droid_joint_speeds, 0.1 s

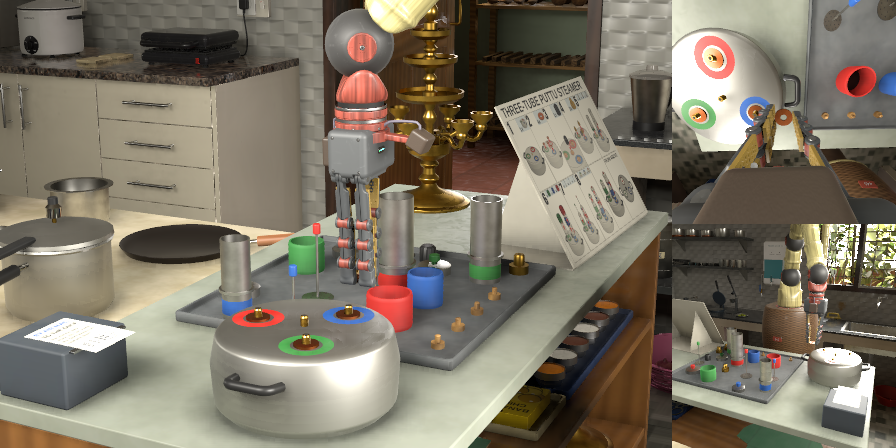R joints -35 21 29 86 0 44 30, 521 336 150, -1 -1 -100, 9 -100 1, 27. Torso joints 303. Base. Camera -153 1505 571, 50 -82 -26, -85 -52 -1

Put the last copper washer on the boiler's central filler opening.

[-0.23, 0.33, -0.18, -0.43, 0.00, 0.29, 0.23, 0.85, 0.000, 0.000, 0.000, 0.00]
